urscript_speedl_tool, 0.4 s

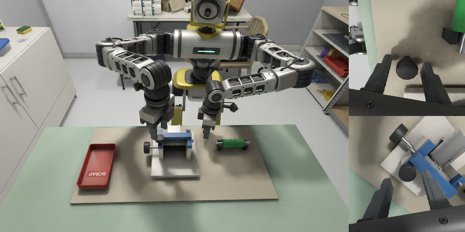R -40 480 413, 0 100 0, 51 0 86, 44. L 144 625 539, 0 100 0, -20 0 -98, 44. Camera 1498, 1 71 71, 100 -2 0

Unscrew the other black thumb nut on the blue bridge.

speedl(in_tool([0.000, 0.002, 0.050, 0.00, 0.01, 0.12]), a=5) # right
rq_move(152) # right
speedl(in_tool([-0.001, 0.001, -0.089, 0.00, 0.00, 0.00]), a=5) # left
rq_move(153) # left
